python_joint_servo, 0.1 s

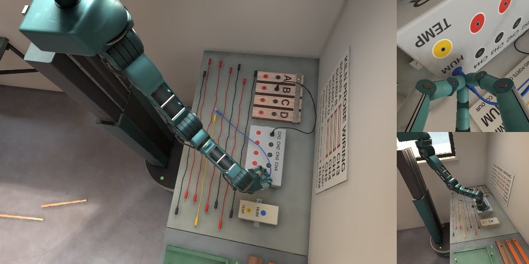R joints 33 30 51 4 -79 -70, 556 -183 79, 58 40 -71, 57 43 70, 2, tips 0 -5 150, 10 6 151, -10 6 151. Torso joints 807. Base. Camera 482 -411 1247, -20 30 -93, 97 21 -14
arm.servo_j([0.571, 0.528, 0.898, 0.070, -1.380, -1.214])
arm.gripper.move(0.002)
arm.move_thumb(0.000, -0.005, 0.150)
arm.move_index(0.010, 0.006, 0.151)
arm.move_middle(-0.010, 0.006, 0.151)
torso.move(0.807)
base.move(0.000, 0.000, 0.000)

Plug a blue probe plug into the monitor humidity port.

arm.servo_j([0.568, 0.550, 0.812, 0.063, -1.326, -1.213])
arm.gripper.move(0.006)
arm.move_thumb(0.000, -0.003, 0.149)
arm.move_index(-0.013, -0.008, 0.134)
arm.move_middle(0.013, -0.007, 0.134)
